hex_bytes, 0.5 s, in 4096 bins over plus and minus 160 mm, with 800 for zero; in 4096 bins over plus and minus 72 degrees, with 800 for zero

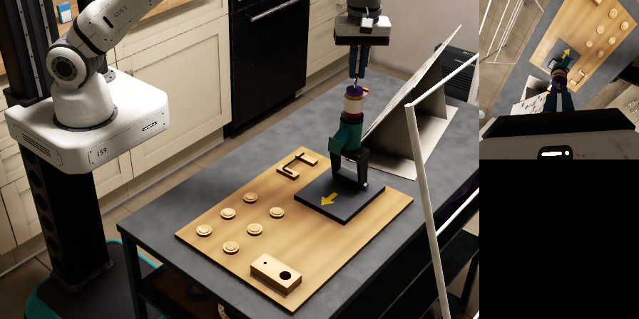R 246 624 1199, -1 100 0, -100 -1 2, 9. Base. Camera 969, -1 58 81, 100 2 0

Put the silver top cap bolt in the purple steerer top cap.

802802870800800800FF2800800800
